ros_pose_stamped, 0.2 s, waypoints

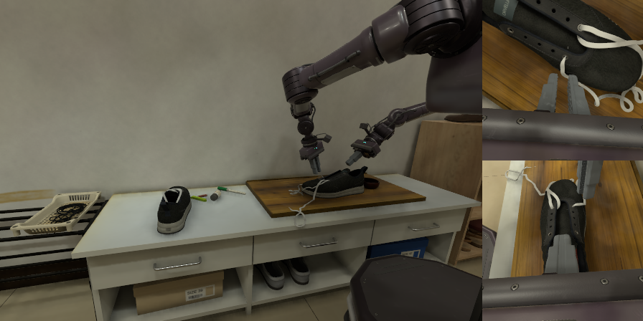R 490 -4 557, -2 76 -64, 100 3 0, 0. L 535 124 514, -7 -32 -94, -40 88 -27, 13. Base. Camera -331 704 808, 94 -25 -25, -25 -97 2
right_pose: {position: {x: 0.4899, y: -0.0044, z: 0.5565}, orientation: {x: -0.633, y: -0.650, z: -0.293, w: 0.303}}
right_gripper: {position: 0.0000}
left_pose: {position: {x: 0.5353, y: 0.1240, z: 0.5139}, orientation: {x: 0.196, y: -0.966, z: 0.153, w: 0.068}}
left_gripper: {position: 0.0130}
base: {forward: 0.0000, left: 0.0000, turn_left: 0.000}

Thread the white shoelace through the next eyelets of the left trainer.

right_pose: {position: {x: 0.4899, y: -0.0042, z: 0.5564}, orientation: {x: -0.633, y: -0.650, z: -0.293, w: 0.303}}
left_pose: {position: {x: 0.5347, y: 0.1211, z: 0.5082}, orientation: {x: 0.197, y: -0.968, z: 0.138, w: 0.066}}
